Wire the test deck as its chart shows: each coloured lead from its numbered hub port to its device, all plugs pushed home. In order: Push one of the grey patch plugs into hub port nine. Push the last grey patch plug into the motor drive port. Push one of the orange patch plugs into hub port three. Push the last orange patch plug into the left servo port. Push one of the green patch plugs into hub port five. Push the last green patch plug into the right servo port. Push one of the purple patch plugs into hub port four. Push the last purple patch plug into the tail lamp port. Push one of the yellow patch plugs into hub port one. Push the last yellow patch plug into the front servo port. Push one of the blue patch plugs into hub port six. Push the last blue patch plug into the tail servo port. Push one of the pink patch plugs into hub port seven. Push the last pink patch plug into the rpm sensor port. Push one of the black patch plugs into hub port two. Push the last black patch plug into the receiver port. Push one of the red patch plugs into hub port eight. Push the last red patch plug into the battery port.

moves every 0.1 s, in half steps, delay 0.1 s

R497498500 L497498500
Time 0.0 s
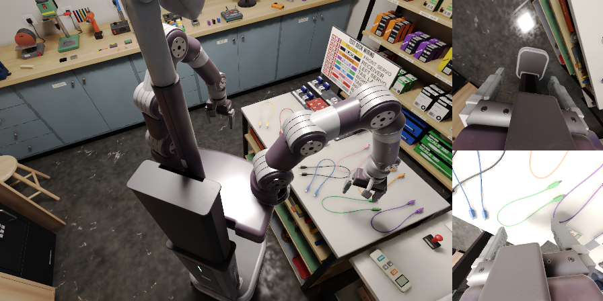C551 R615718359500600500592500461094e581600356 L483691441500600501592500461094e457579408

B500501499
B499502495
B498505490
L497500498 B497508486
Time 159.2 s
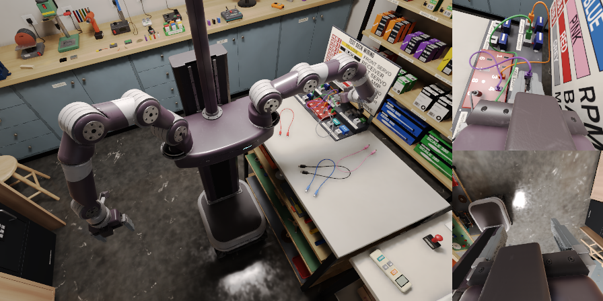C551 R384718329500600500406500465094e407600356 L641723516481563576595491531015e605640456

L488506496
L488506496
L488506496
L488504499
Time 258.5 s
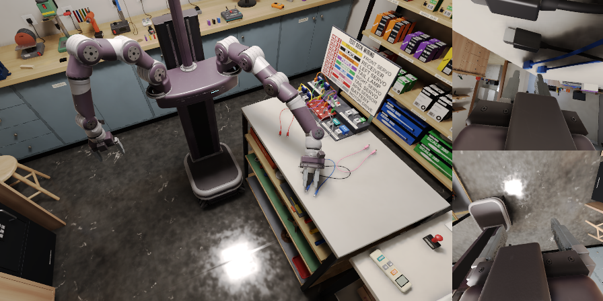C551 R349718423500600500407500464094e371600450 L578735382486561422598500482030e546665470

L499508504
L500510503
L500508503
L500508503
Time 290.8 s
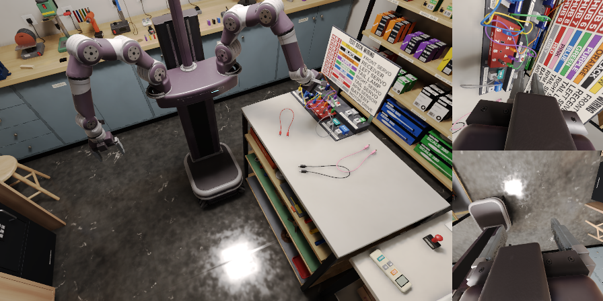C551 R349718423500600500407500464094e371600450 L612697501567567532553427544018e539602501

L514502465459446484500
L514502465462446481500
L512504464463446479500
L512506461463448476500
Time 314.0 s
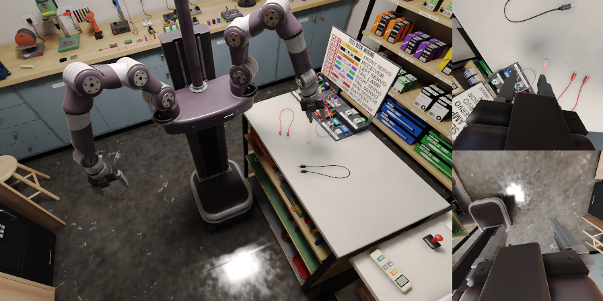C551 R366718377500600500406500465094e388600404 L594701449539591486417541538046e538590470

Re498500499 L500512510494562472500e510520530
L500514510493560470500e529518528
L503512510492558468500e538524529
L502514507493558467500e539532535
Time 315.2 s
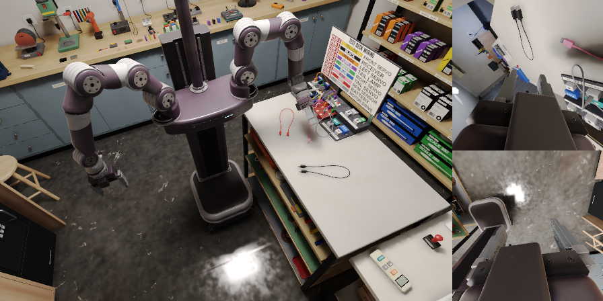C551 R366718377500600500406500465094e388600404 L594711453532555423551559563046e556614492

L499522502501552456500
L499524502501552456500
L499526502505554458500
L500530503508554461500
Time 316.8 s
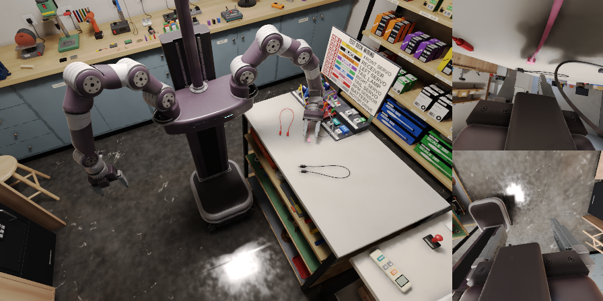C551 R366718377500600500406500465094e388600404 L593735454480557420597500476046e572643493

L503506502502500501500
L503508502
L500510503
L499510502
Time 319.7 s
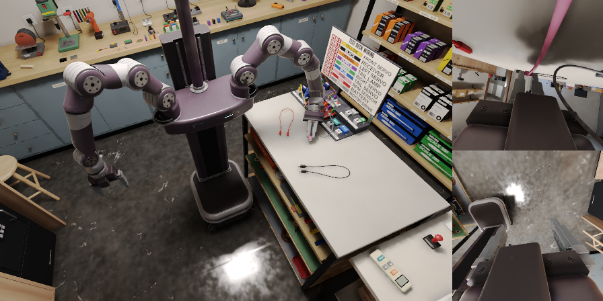C551 R366717377500600500406500465094e388600404 L594735454480558421597503478015e573644493

L500410500517464541500
L502420501519462545500
L503428502519460545500
L506434502517458543500
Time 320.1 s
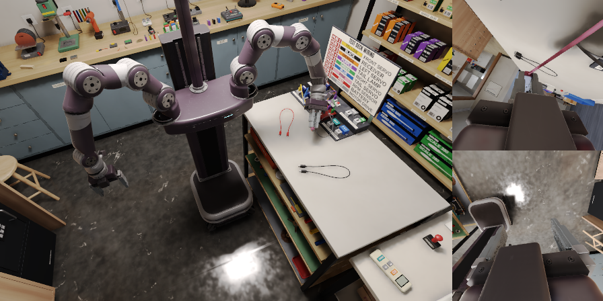C551 R366718377500600500406500465094e388600404 L594717454484563424594532508015e568625491

L509438502517456543500
L510442503517454541500
L516446505517452541500
L521450506514452541500
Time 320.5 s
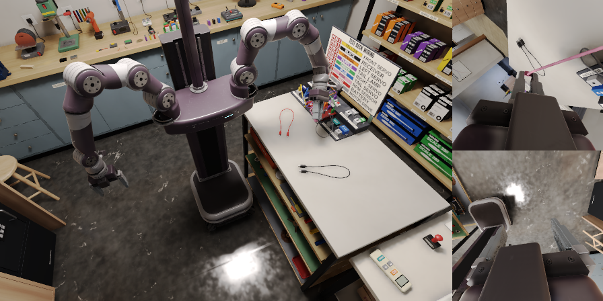C551 R366718377500600500406500465094e388600404 L596704455490568427572555542015e562611490

L527456508514452541500
L531464509512452540500
L537470511511450539500
L540476513509448537500
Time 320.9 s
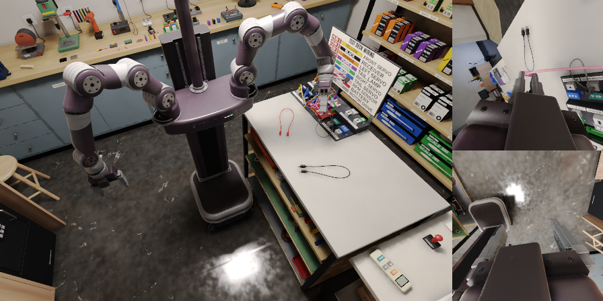C551 R366718377500600500406500465094e388600404 L602695456495572431532567567015e559604489

L543482513509446537500
L545486514510446536500
L545490514509446535500
L547492514506446535500
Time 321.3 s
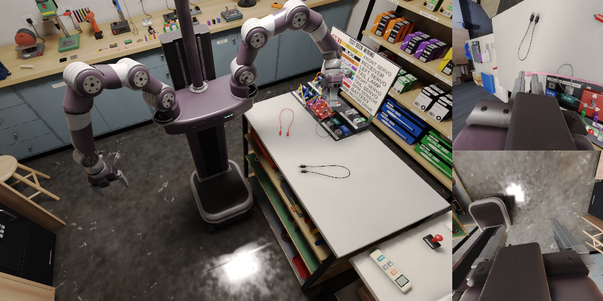C551 R366718377500600500406500465094e388600404 L611691460502576435484564575015e561601489

L547496514504444534500
L547500514504442534500
L549502515503442532500
L549502515501444531500
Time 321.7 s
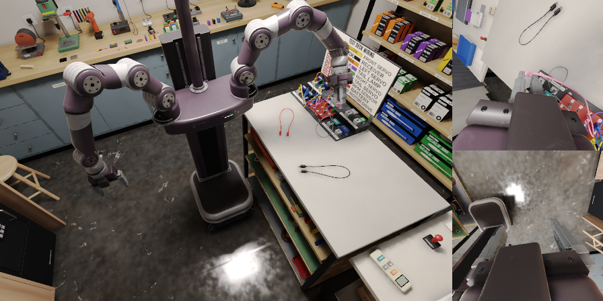C551 R366718377500600500406500465094e388600404 L622691463509579439440553560015e564602489

L551506516500442530500
L551510516500442530500
L552514518497442530500
L555520517495440529500
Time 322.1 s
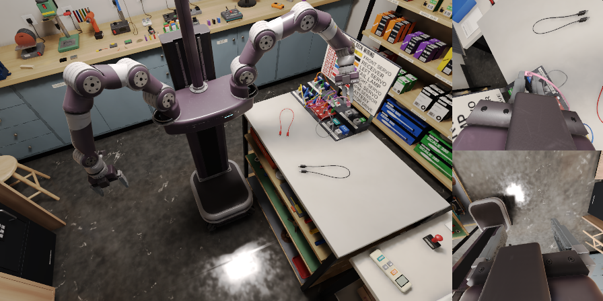C551 R366718377500600500406500465094e388600404 L633692466515581443410536526015e569605490

L557530518494438528500
L555542517493440525500
L551560516493442525500
L545576517493448522500
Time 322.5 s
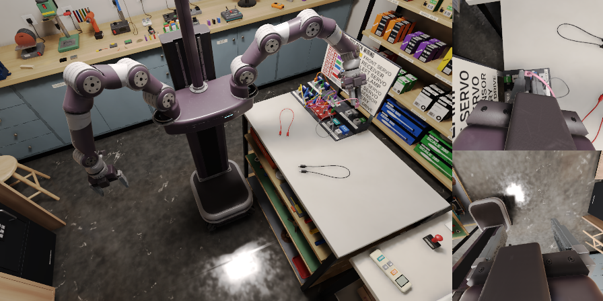C551 R366718377500600500406500465094e388600404 L645700470523582447403516482015e576612491

L539582515496466512500
L533580513498486503500
L523562510
L514538508
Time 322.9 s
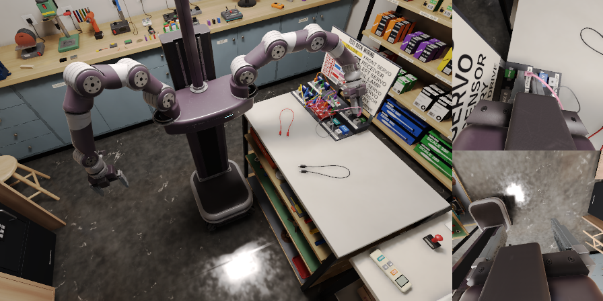C551 R366717377500600500406500465094e388600404 L653717473526582449408506462015e583627493

L505516504
hold
hold
L499498502
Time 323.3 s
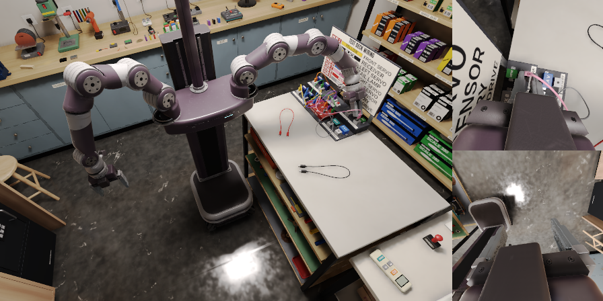C551 R366718377500600500406500465094e388600404 L654721474527582449408507462015e585633494

hold
L504504505500500497500
L507510508498498496500
L506516505
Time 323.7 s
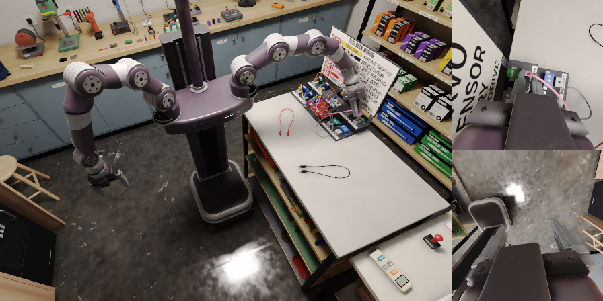C551 R366717377500600500406500465094e388600404 L655721474527582449408507462015e585633494

L502520501
L500522500
L497524500
hold
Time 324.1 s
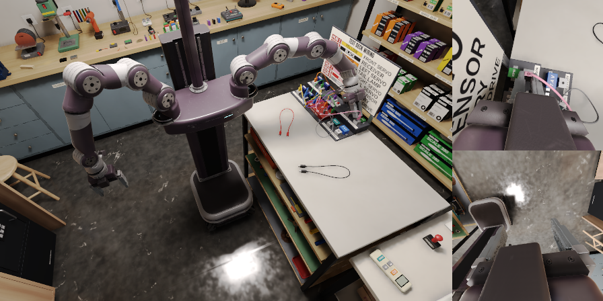C551 R366718377500600500406500465094e388600404 L656724475529580447408508462015e586637495

hold
hold
L498526499
hold
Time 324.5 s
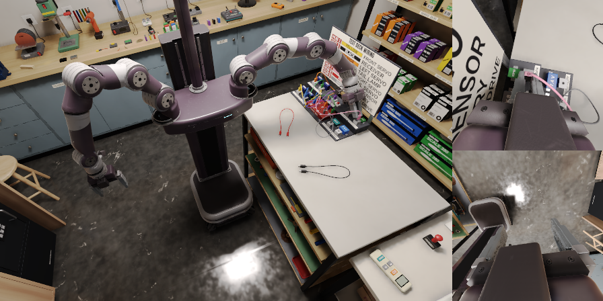C551 R366718377500600500406500465094e388600404 L656724475530579447408509461015e586638495

L498524499
hold
hold
L498526499
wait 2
L498514499
L498506499
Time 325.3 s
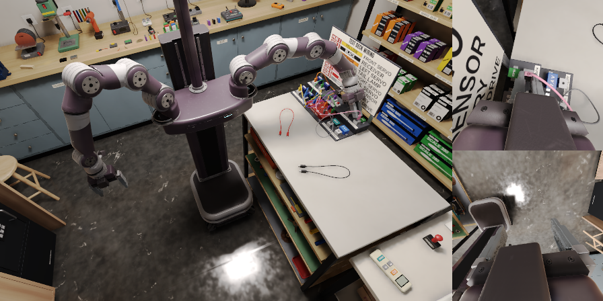C551 R366718377500600500406500465094e388600404 L656724475530579447408509461015e586638495

L498504499
hold
hold
hold
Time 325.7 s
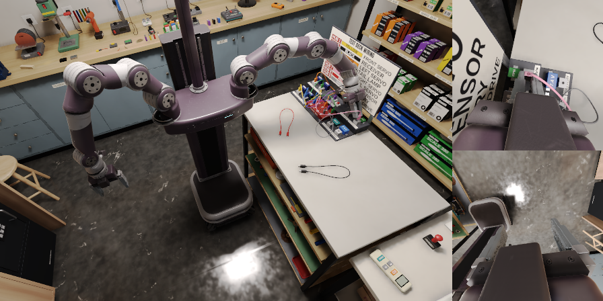C551 R366718377500600500406500465094e388600404 L656724475529580448408508461015e586636495

hold
L498506499
L497508500
L500508500
L498508499
hold
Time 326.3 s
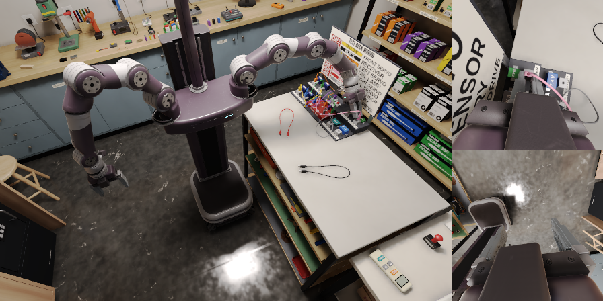C551 R366718377500600500406500465094e388600404 L656724475529580448408508461015e586637495

L497506498
L497508498
L496508499
L497508500
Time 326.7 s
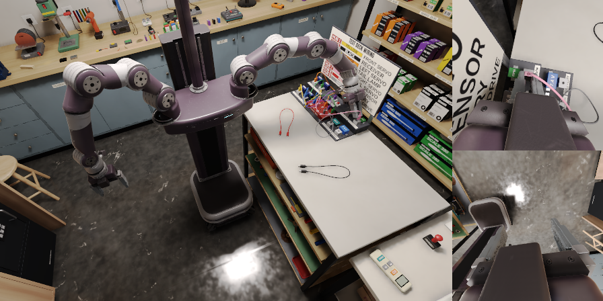C551 R366718377500600500406500465094e388600404 L656724475529580448408508461015e586636495

hold
L498508503
L499508502
L500508500
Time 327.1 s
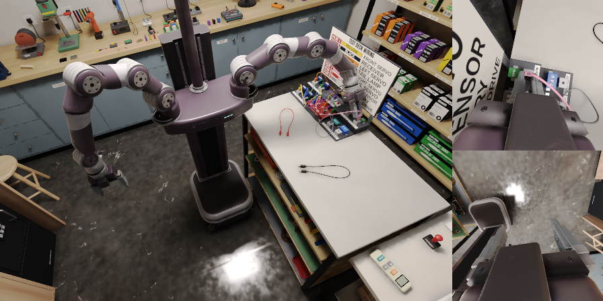C551 R366718377500600500406500465094e388600404 L656724475529580448408508461015e586637495

L500504500
hold
L499506502
L499508502500502500500
hold
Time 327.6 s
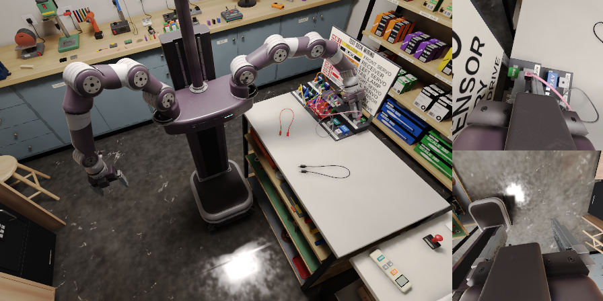C551 R366718377500600500406500465094e388600404 L656724475529580448408508462015e586637495

L497508500
hold
L497506500
L497504500502502501500
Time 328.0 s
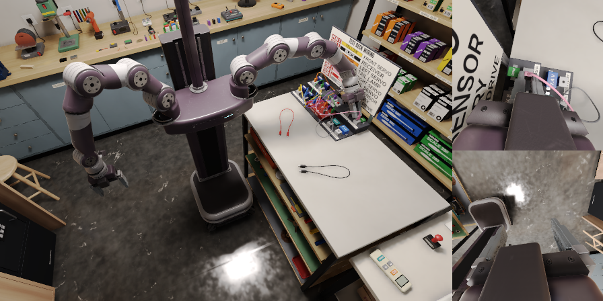C551 R366718377500600500406500465094e388600404 L655725476529580447408508462015e586637495

L497506500
hold
L497508500
L497510500
L498512499
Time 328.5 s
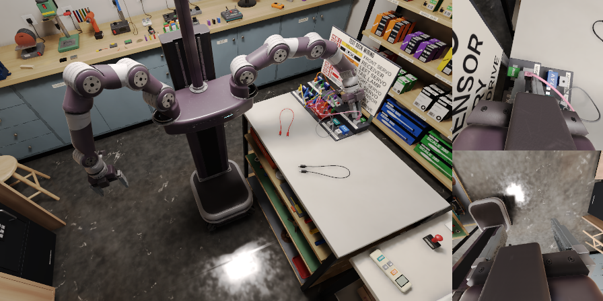C551 R366718377500600500406500465094e388600404 L655725476529580447407508463015e586637495

L498514499503500500500
L498514499
L498516499502498501500
L498518499
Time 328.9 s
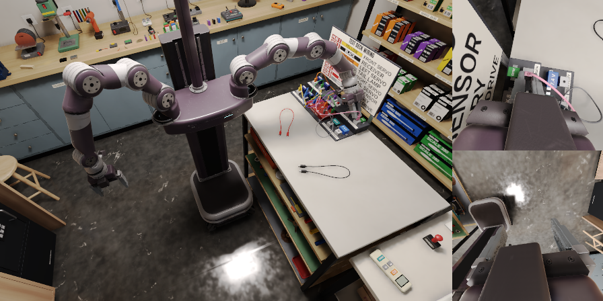C551 R366718377500600500406500465094e388600404 L655725476530580447408510463015e586638495

L498520499499500502500
hold
L500522497502500501500
L500522497502500501500
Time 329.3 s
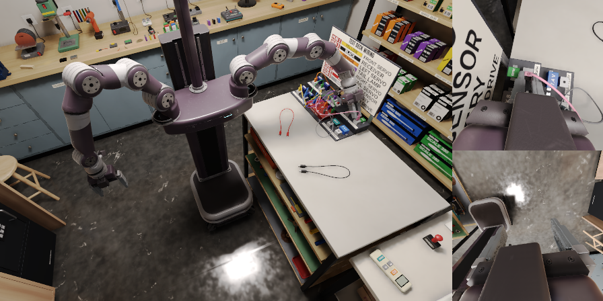C551 R366718377500600500406500465094e388600404 L655725476530578445408510463015e586639496

L500522497500500500500
L498522496499502502500
hold
L499522494500500503500
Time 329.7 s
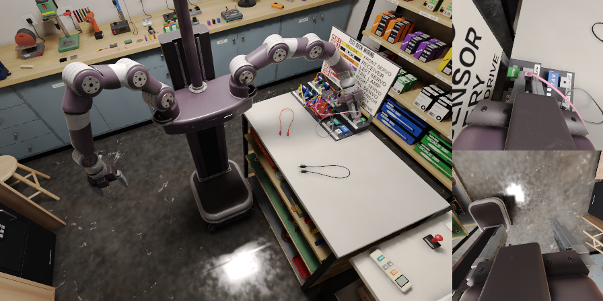C551 R366718377500600500406500465094e388600404 L655726476532576443408511463015e585639497

L499522494499500502500
hold
L499522494500500503500
hold
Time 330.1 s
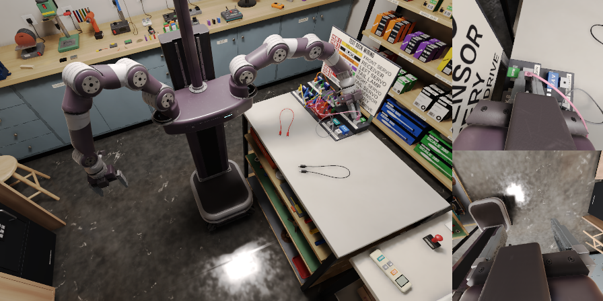C551 R366718377500600500406500465094e388600404 L655726476532575442408511462015e585640497

L499522494500498503500
L499522494499498502500
L499520494
L499516494
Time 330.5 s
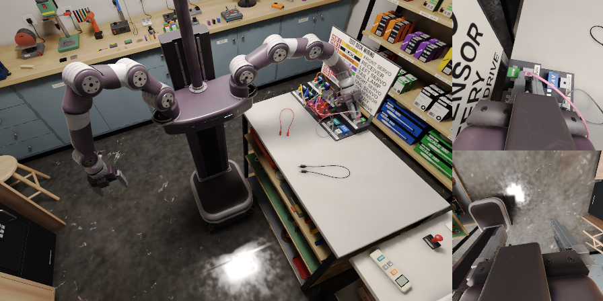C551 R366718377500600500406500465094e388600404 L655726476533573440408511462015e585641498

L499512494
hold
L499510494
hold
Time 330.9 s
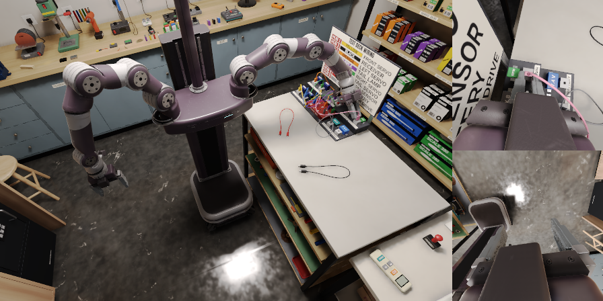C551 R366718377500600500406500465094e388600404 L655726476533574441408511462015e585640498

L499508494
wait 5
L498508496502500501500
hold
L497510498502502501500
L497512498
L498514496504502501500
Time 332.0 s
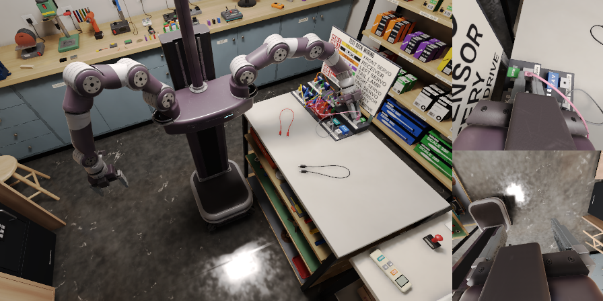C551 R366718377500600500406500465094e388600404 L655726476533574441408511462015e585639497

L498516496
L503502500500500500500
hold
hold
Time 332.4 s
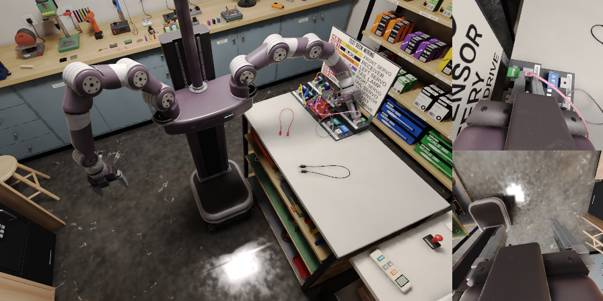C551 R366718377500600500406500465094e388600404 L655726476533574442408511462015e585639497

hold
hold
hold
L503504500500502500500
L503510500500506500500
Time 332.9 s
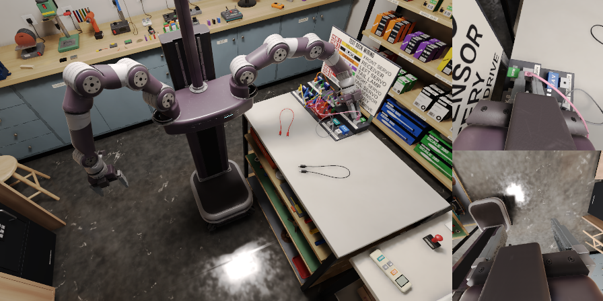C551 R366718377500600500406500465094e388600404 L655726476533574442408511462015e585639497

L503514500501506498500
L503516500501506498500
L503518500503506500500
hold
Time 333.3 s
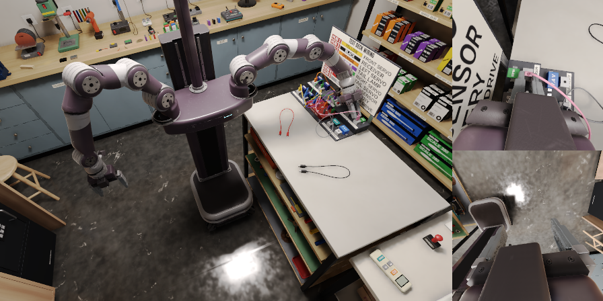C551 R366718377500600500406500465094e388600404 L655726476532573440407512465015e585641498

L502520501
hold
L503522500
hold
hold
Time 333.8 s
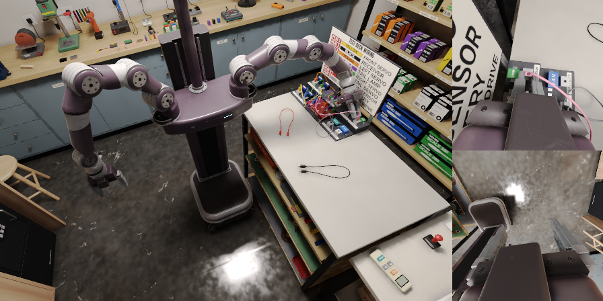C551 R365718377500600500406500465094e388600404 L655726476531573439407512467015e586642498

hold
L502522501505498504500
L502522501505494504500
L500522500506492502500
L501522498506490502500
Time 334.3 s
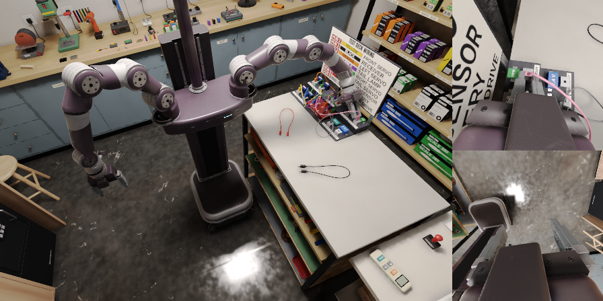C551 R366718377500600500406500465094e388600404 L655726476532573439407512465015e585642498

L501522498505490504500
L501522498503490502500
L501522498503490502500
L501522498504490505500
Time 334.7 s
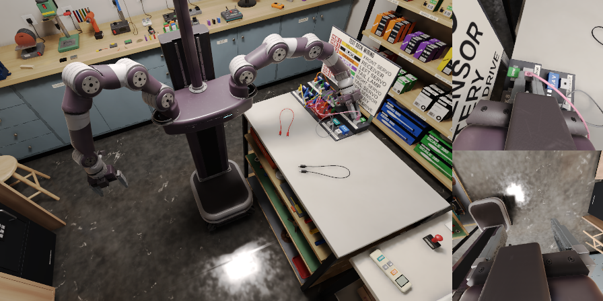C551 R366718377500600500406500465094e388600404 L655726476536573441409513460015e585640498

L501522498504490505500
hold
hold
L503522500505498504500
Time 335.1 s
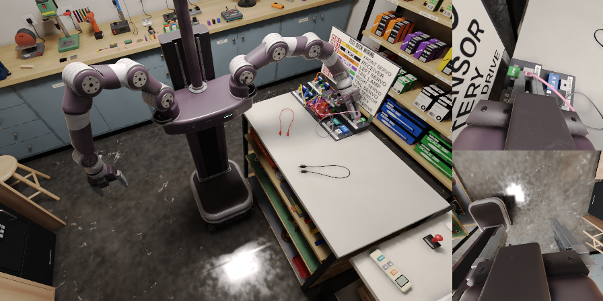C551 R366718377500600500406500465094e388600404 L655726476538573443411512456015e584639497

L503522500505500504500
L503524500503504502500
L503522500503508502500
L503522500505508504500
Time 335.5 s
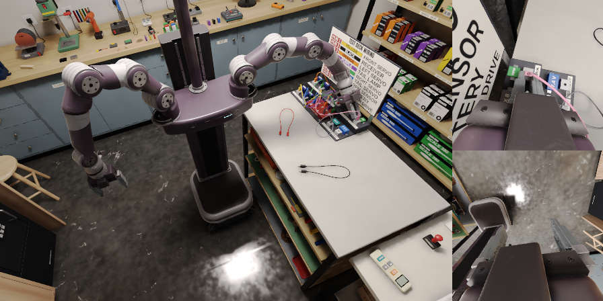C551 R365718377500600500406500465094e388600404 L655726476537573442410512458015e585639498

L503522500505506504500
hold
hold
L501510498
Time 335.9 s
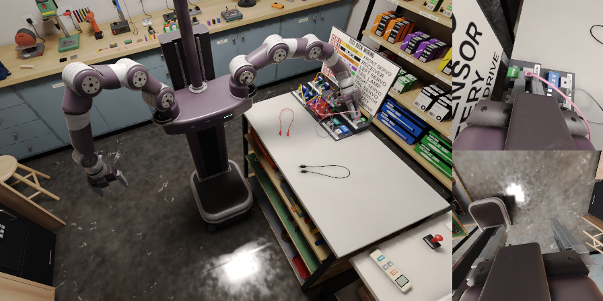C551 R365718377500600500406500465094e388600404 L655726476534573440408512462015e585641498

L502502497
L501500498
L503500500
hold
